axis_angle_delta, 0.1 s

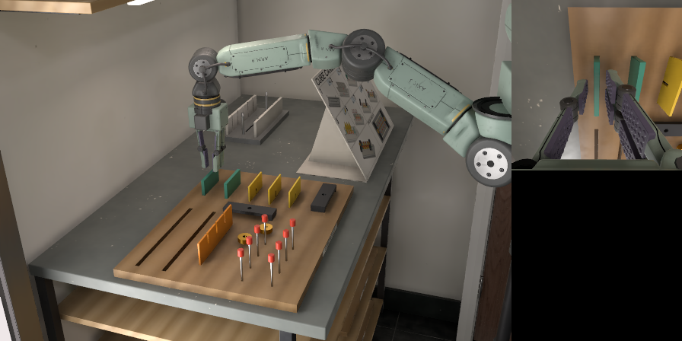R 875 -116 84, 0 0 -100, -98 19 0, 23. Base. Camera 530 1219 690, 16 -89 -42, -99 -16 -3

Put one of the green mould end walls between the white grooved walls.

position: -0.1 0.0 -0.9; rotation: -0.27 0.95 -0.13 0.1; gripper: 1.5
